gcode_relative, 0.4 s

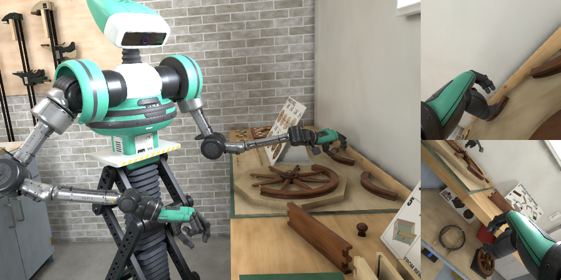R 369 -103 854, 36 20 -91, 58 71 39, 26, tips 15 26 124, 24 67 125, 6 67 125, -10 40 66, -21 39 60. L 471 629 949, 9 66 -75, -59 -57 -57, 33, tips 15 -23 124, 24 -71 125, 6 -71 125, -10 -40 66, -21 -39 60. Base. Camera 986 -684 1344, -66 71 -23, 74 67 -7

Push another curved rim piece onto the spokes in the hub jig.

T1 G91 G1 X0.0 Y0.0 Z0.0 A0.0 B0.0 C0.0 S26.1
T2 G91 G1 X-19.5 Y55.4 Z-13.3 A-1.0 B12.0 C8.9 S33.3
